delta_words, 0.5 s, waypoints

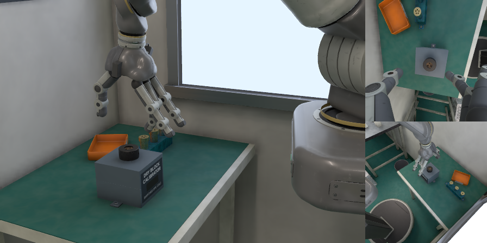R -136 323 953, -13 98 13, 90 17 -39, 105, tips 0 -70 176, 30 125 157, 0 59 178, -30 125 157. Camera 1377, -1 33 94, 100 2 0

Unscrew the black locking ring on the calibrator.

R left 1 down 23 away 1 tipnear 6 cw 20 tipright 3 close 31t500517499i500500500m500484500r500500500
